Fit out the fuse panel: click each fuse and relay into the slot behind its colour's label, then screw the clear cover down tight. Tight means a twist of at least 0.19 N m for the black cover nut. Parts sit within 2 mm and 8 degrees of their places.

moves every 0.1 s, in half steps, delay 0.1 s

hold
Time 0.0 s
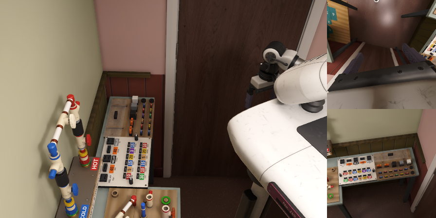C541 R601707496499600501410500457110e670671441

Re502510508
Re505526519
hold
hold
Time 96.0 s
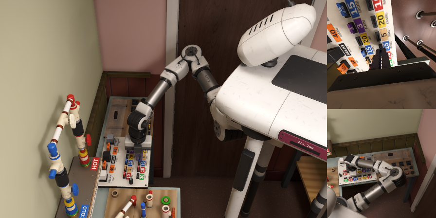C541 R478780484499600499600501498004e536687546

R497516498
R498524499
R500526500
R500532500
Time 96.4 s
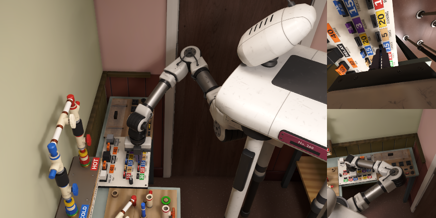C541 R478783484500600499600500498004e535689546

R500540500
R500538500
R500536500
R500522500
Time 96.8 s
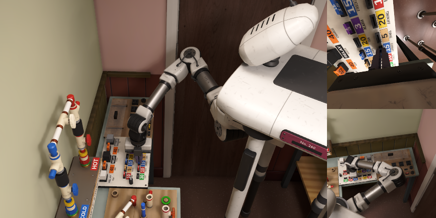C541 R478784484499600500600501498004e534690546

R500506500500500500510
R500502500500500500508
R500500500
hold
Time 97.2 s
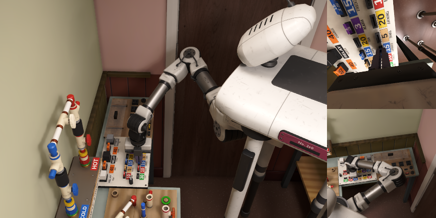C541 R478784484499600499600501498004e535690546

hold
hold
hold
R500490500
R500480504
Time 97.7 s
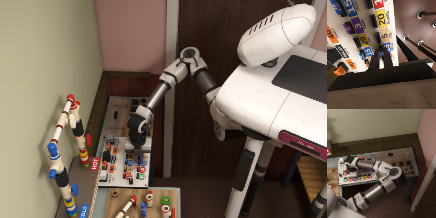C541 R478784484499600499600501498012e535690546

R503472523
R507474545500500500506
R512480571
R516486590
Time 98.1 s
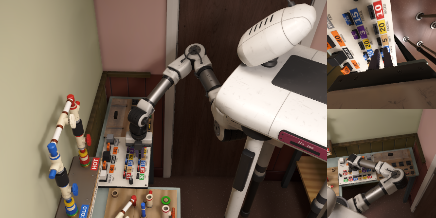C541 R479779490499600499600501498012e540686547

R516490601
R517494604
R517498604
R517500604
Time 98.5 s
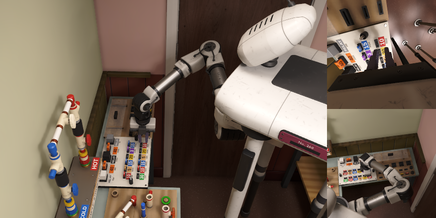C541 R483777511499600499600501498018e556684550

R517502604
R518506602e553514505
R516510594
R512514580
